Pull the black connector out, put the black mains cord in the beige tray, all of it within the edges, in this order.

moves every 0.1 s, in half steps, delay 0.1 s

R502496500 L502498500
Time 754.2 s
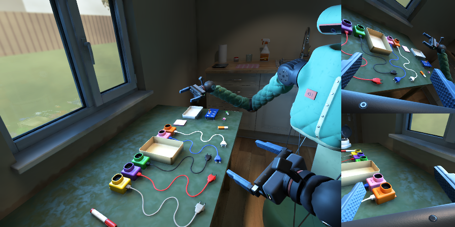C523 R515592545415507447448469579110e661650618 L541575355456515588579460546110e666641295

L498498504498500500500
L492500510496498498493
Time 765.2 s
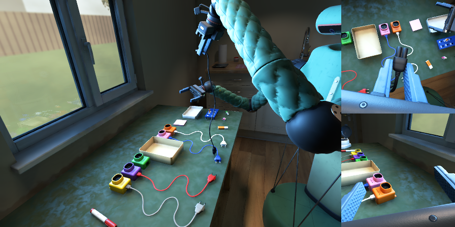C523 R515592545415507447448469580110e661650618 L530515457468585542580500560019e577546340

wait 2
L510496494
L516496489502500500500
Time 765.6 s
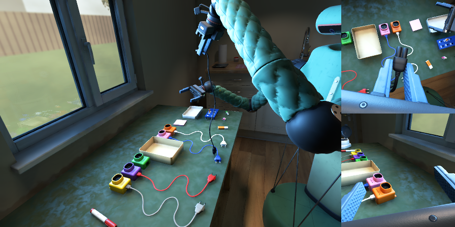C523 R515592545415507447448469580110e661650618 L530515457468585542580500560019e577546340

L518492487
L516484487
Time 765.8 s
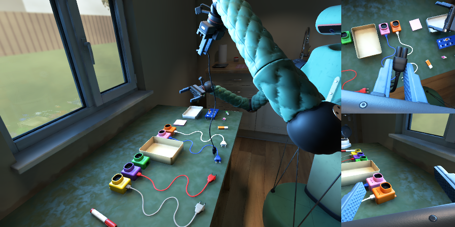C523 R515592545415507447448469579110e661650617 L531515457468585542580500560019e577546339

L510464494
L500446498
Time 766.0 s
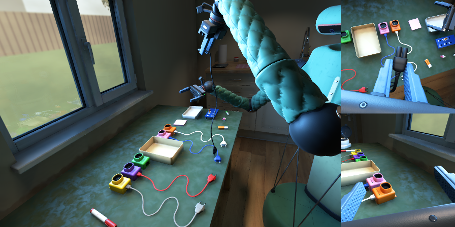C523 R515592545415507447448469579110e661650617 L532515456468585543580500560019e578546338

L486426504e501434520
L472414509e507412522
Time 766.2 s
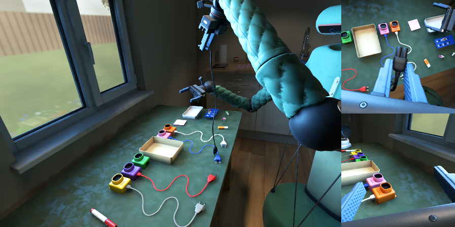C523 R515592545415507447448469579110e661650618 L533511455468585543580500560019e578542339

L455418516e499422538
L439438520
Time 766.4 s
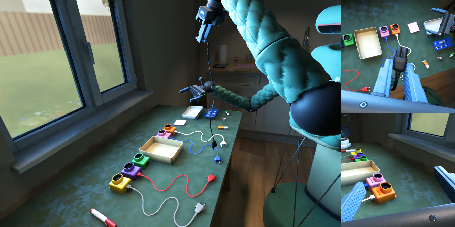C523 R515592545415507447448469580110e661650617 L529500457469585542580500560019e579532341

L427462523
L423480525500502502500
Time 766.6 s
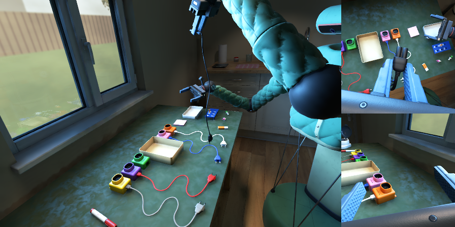C523 R515592545415507447448469580110e661650617 L525495458469585543580500559019e578526346

L425490523
L425496525
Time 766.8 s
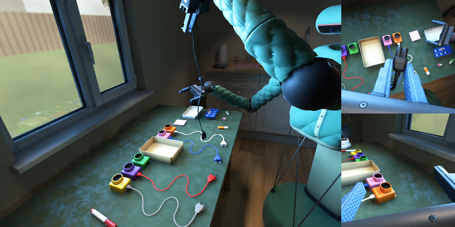C523 R514592545415507447448469580110e661650617 L514492462469585543581500559019e576524351

L425498525
L425498525500500502500
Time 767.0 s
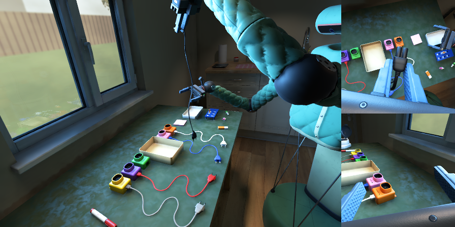C523 R514592545415507447448469580110e661650617 L506491464470585543581500558019e575523357

L427496525
L425498525
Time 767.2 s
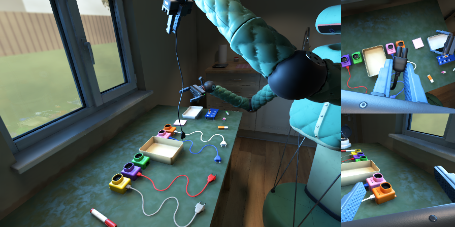C523 R515592545415507447448469580110e661650617 L498491467470585543581500558019e574521362

L425500525500500502500
L431504522500502502500
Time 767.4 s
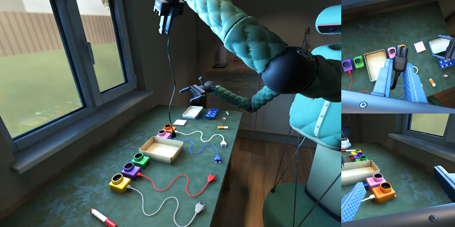C523 R515592545415507447448469580110e661650617 L490491470470585543581500558019e572519369

L447514518
L460530511
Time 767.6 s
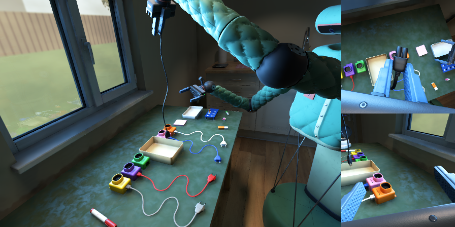C523 R515592545415507447448469580110e661650617 L482492473470585543582500557019e572517375

L478550503
L492568500
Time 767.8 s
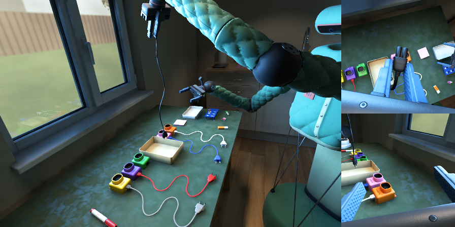C523 R515592545415507447448469580110e661650617 L478494474470585543582500557019e571518378

L494578500
L490584500500498500500e482564501
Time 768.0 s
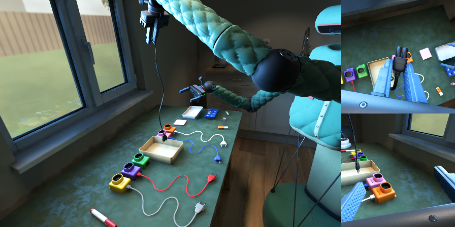C523 R515592545415507447448469580110e661650617 L476500474469585543582500557019e570523376

L480584503500496498500e486560506
L472586503500496498500e486554512
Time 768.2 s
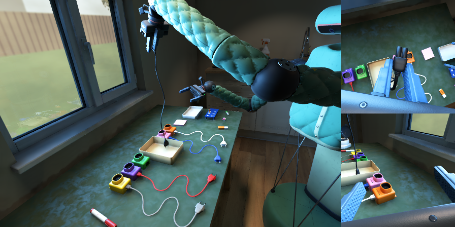C523 R515592545415507447448469579110e661650617 L475508475469585543582501557019e568529375

L464580501498496498500
L462580503498494498500
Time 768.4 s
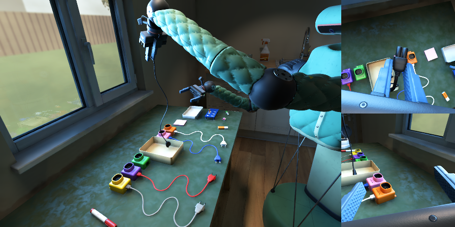C523 R515592545415507447448469580110e661650617 L471520475469585542581500559019e567534374

L460580503498494500500
L458584501498494500500
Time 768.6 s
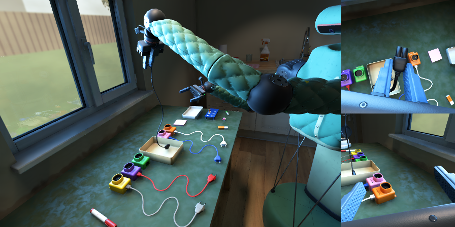C523 R515592545415507447448469579110e661650617 L467529476469586541580500560019e566538376

L456580502498494498500
L454582502498494498500
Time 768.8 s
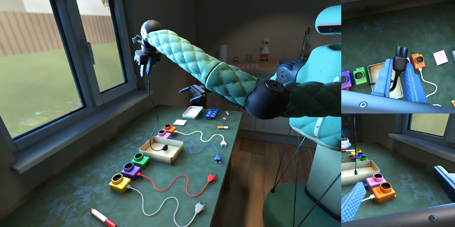C523 R515592545415507447448469579110e661650617 L462538476469586540578500562019e566542377

L454582502498494500500
L452584498498492500500
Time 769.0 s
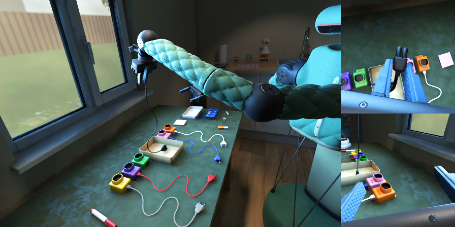C523 R515592545415507447448469579110e661650617 L458545477469587539577499563019e565546380

L450586498498492498500
L452582498498494498500
